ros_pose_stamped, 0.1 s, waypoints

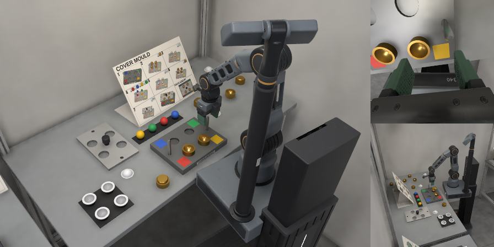R 348 22 1018, 1 1 -100, 18 -98 0, 66. Base. Camera -555 730 1967, 63 -42 -65, -54 -84 1
pose: {position: {x: 0.3476, y: 0.0217, z: 1.0178}, orientation: {x: -0.996, y: -0.089, z: -0.008, w: 0.002}}
gripper: {position: 0.0657}
base: {forward: 0.0000, left: 0.0000, turn_left: 0.000}

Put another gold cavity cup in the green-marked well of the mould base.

pose: {position: {x: 0.3789, y: -0.0236, z: 1.0207}, orientation: {x: -0.996, y: -0.093, z: -0.005, w: 0.004}}
base: {forward: 0.0008, left: 0.0000, turn_left: 0.001}
